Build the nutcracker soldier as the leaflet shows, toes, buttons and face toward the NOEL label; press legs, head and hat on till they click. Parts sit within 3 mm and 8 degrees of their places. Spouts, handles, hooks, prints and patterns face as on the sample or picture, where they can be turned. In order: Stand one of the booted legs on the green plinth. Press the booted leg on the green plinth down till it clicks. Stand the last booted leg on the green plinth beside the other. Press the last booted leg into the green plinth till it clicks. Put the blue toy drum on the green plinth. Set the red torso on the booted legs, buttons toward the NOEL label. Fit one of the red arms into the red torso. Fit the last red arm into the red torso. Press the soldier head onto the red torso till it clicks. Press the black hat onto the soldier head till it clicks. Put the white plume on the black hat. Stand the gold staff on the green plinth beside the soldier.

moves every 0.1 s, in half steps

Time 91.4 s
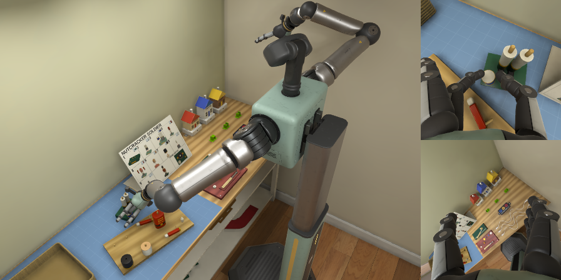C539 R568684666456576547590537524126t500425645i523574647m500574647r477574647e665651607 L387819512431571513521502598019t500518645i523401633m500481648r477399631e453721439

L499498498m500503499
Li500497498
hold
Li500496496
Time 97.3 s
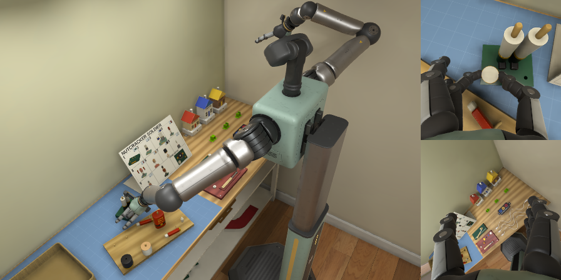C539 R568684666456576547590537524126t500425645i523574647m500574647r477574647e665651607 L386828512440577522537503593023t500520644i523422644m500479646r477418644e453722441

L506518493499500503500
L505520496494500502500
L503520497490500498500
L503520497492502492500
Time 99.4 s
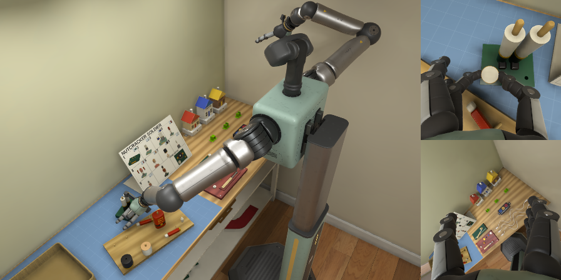C539 R569684666456576547590537524126t500425645i523574647m500574647r477574647e665651607 L387829513439576521537503593023t500520644i523422644m500479646r477418644e453723441

L506528493
L504530494
L504530494
hold
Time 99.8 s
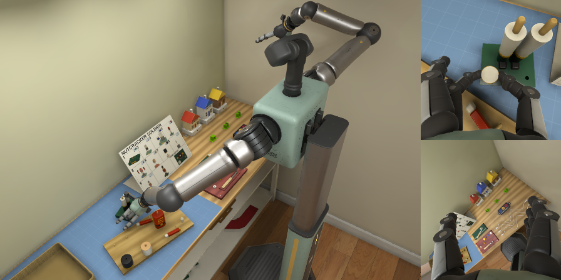C539 R569684666456576547590537524126t500425645i523574647m500574647r477574647e665651607 L386830513439576521536503593023t500520643i523422644m500479646r477418644e453724442

hold
L506526493
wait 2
L506526493499502498500
L508526492500502500500
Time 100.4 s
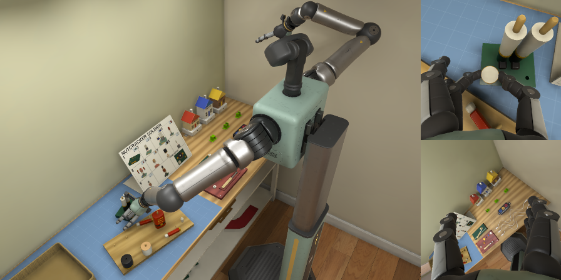C539 R569684666456576547590537524126t500425645i523574647m500574647r477574647e665651607 L387830513439576522537503593023t500520643i523422644m500479646r477418644e453724442

L508526492497500499500
L507526495492500497500
L505524496493502494500
L502524495496502491500
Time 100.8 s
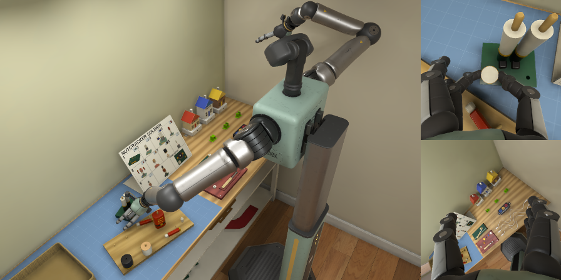C539 R569684666456576547590537524126t500425645i523574647m500574647r477574647e665651607 L387830513438576520537505593023t500519643i523422644m500478646r477418644e453724443

L501524493500500489500
L501524491503500492500
L502524490505502496500
L504526490504502500500
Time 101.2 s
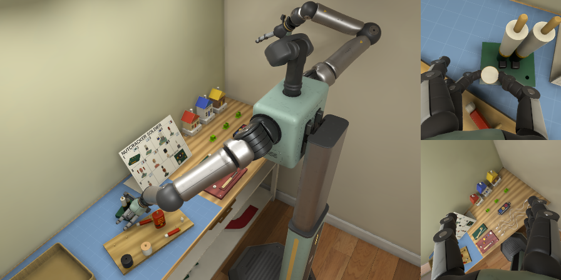C539 R569684666456576547590537524126t500425645i523574647m500574647r477574647e665651607 L387830513441577522537502593023t500519643i523422644m500478646r477418644e453724442

L505526491501500502500
L505524491496500502500
L506524493
hold
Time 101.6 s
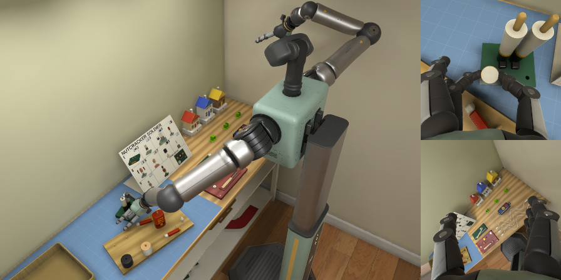C539 R569684666456576547590537524126t500425645i523574647m500574647r477574647e665651607 L387830513438575522536503593023t500519643i523422644m500478646r477418644e454725442

hold
L503510497
L502496499t500477490i500501501m500536482
L501496502498500496500t500492497i500501500m500514496
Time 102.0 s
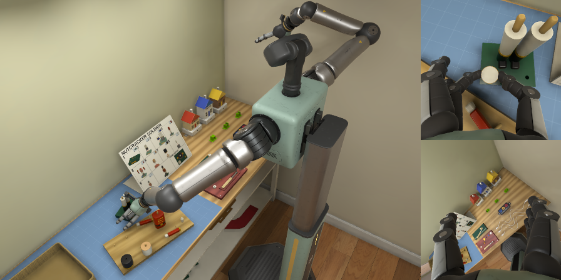C539 R568684666456576547590537524126t500425645i523574647m500574647r477574647e665651607 L387830513439576522537503593023t500520643i523422644m500478646r477418644e453724441

Lt500501500i500500499m500501500
L504496498i500499500m500501500
Li500499500m500500499
Lt500500499m500500499
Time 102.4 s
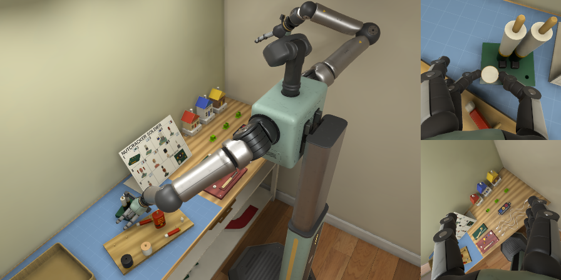C539 R568683666456576547590537524126t500425645i523574647m500574647r477574647e665651607 L387830513440577521537503593028t500522644i523421644m500476647r477418644e453724441

Lt500502500i500499499m500498500r500499499
Lt500507500i500491496m500495500r500492495
Lt500509501i500484491m500494500r500487492
Lt500507501i500484490m500497500r500487491
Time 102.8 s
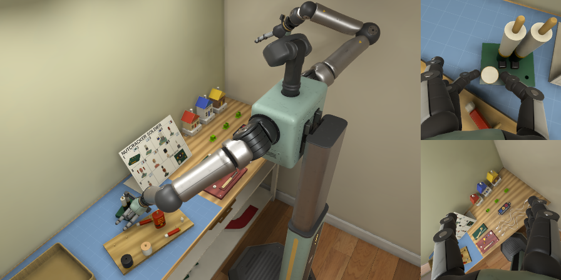C539 R568684666456576547590537524126t500425645i523574647m500574647r477574647e665651607 L387830513440577521537503593039t500528644i523410639m500471647r477409638e453723441

Li500487491r500487491
Li500491493r500491493
L501498497i500494495r500494495
L501488497r500497497
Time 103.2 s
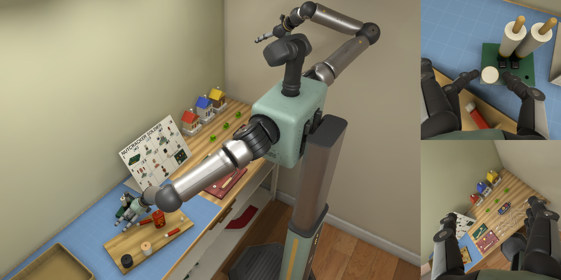C539 R568684666456576547590537524126t500425645i523574647m500574647r477574647e665651607 L387829513440577521537503593042t500530645i523399631m500471647r477399631e453723441

L502476499i500498498
L502464499
L502460499
L502466499
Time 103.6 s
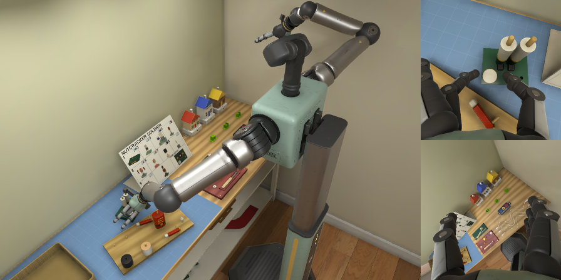C539 R568684666456576547590537524126t500425645i523574647m500574647r477574647e665651607 L387822513440577521537503593042t500530645i523398629m500471647r477398629e453720438

L502476499
hold
L502496499
hold
hold
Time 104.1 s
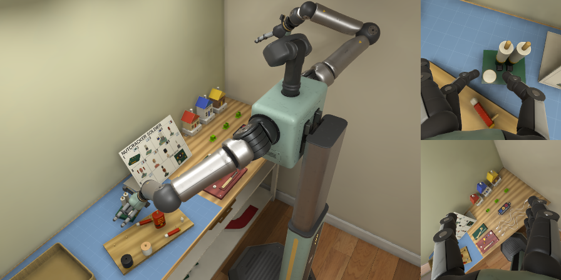C539 R568684666456576547590537524126t500425645i523574647m500574647r477574647e665651607 L387820513440577521537503593042t500530645i523398629m500471647r477398629e453718437

L501498497
hold
hold
L501500497
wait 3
L515494494t500504500m500496500
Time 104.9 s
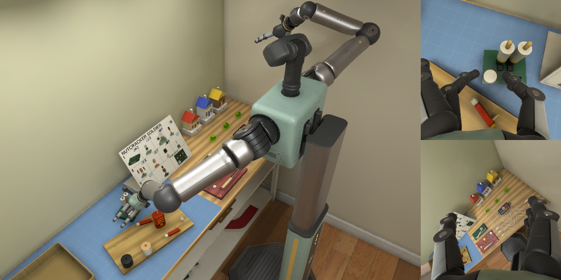C539 R568684666456576547590537524126t500425645i523574647m500574647r477574647e665651607 L387820512440577521537503593042t500530645i523398629m500471647r477398629e453718437

L530490490500502500500t500508500m500493500
L549488482502506499500t500510500m500490500
L562486477502508499500t500511500m500490500
L575484471502508499500
